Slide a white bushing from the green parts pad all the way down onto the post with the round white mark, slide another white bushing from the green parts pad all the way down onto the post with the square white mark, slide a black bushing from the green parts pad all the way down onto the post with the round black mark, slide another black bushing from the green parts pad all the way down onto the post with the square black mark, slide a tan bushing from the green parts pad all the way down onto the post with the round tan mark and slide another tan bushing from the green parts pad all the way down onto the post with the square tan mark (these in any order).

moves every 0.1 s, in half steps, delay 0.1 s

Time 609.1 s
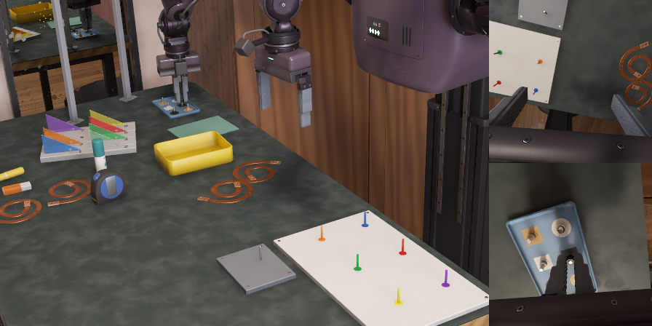C525 R446698773500600500596500527009e502581744 L511642601500600500442500582110e575531574

R504508500
R503504499
hold
hold
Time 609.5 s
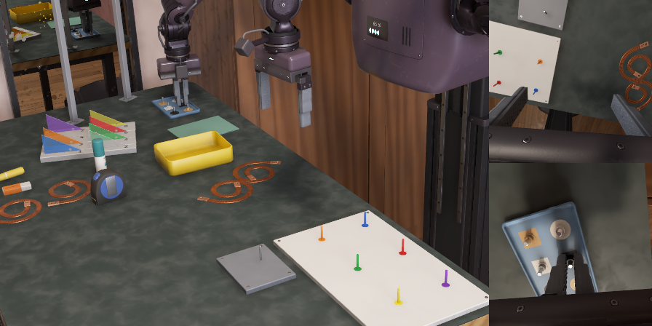C525 R446700773500600500596500527009e502583744 L511642601500600500442500582110e575531574

R504498500500500500510
R504498500500500500509
hold
hold
hold
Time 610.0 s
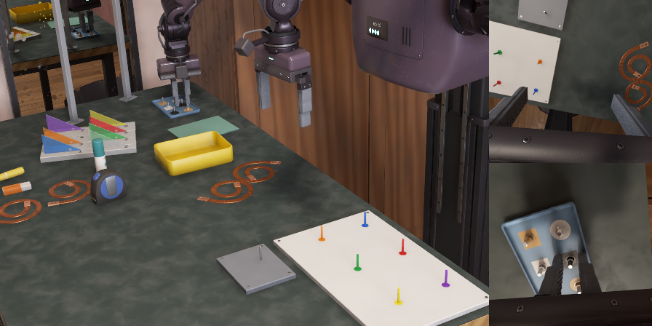C525 R446700773500600500596500527019e502583744 L511642601500600500442500582110e575531574

hold
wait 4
R503474499
R503448499500500500540
R504422497500500500540
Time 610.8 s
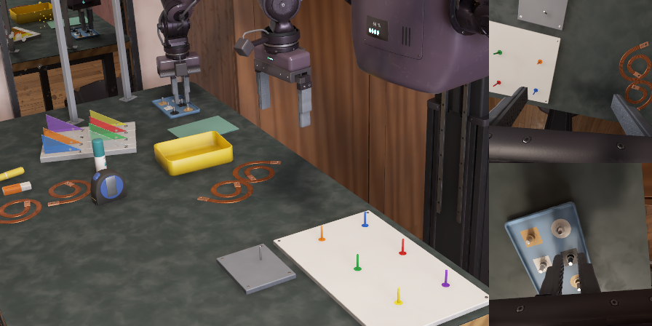C525 R446696774500600500596500527018e502581744 L511642602500600500442500582110e575531574

R504406497500500500540
R504398500500500500540
R505404498500500500540
R503424499500500500540
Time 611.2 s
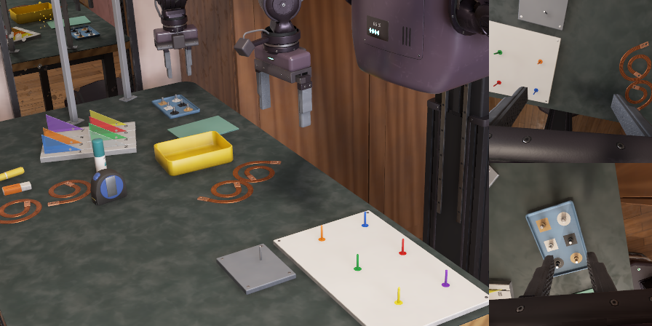C525 R446677773500600500596500526049e506568742 L511642601500600500442500582110e575531574

R503448499498500499540
R503474499498500499540
R502490501500500500531
hold
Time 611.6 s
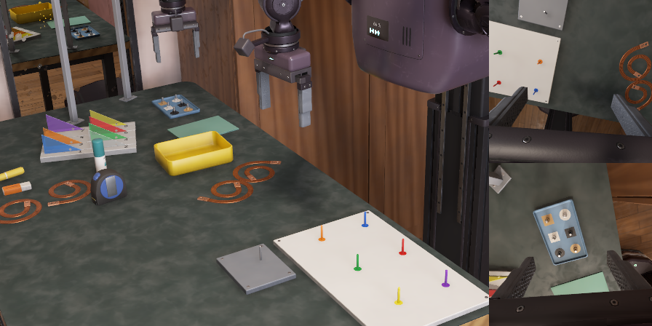C525 R446667773500600500596500526101e509561740 L511642601500600500442500582110e575531574

hold
hold
hold
hold
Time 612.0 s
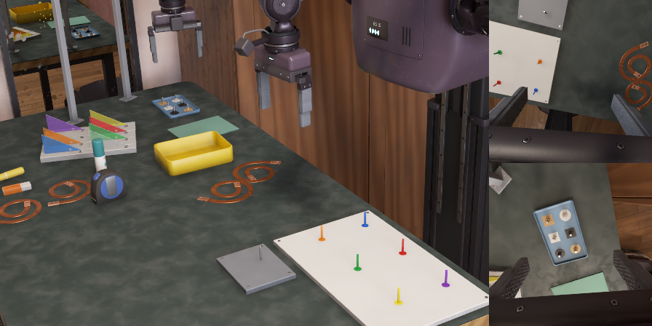C525 R446667773500600500596500526110e509561740 L511642601500600500442500582110e575531574

hold
hold
hold
hold
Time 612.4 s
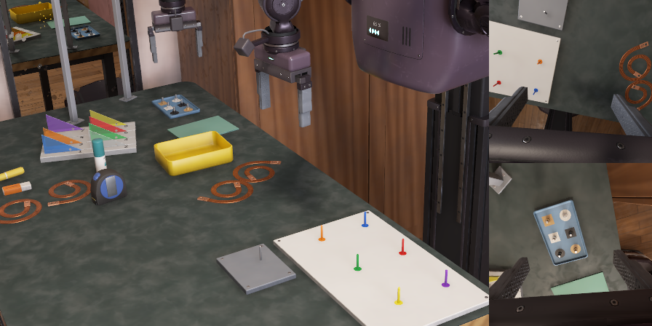C525 R446667773500600500596500526110e509561740 L511642601500600500442500582110e575531574

done
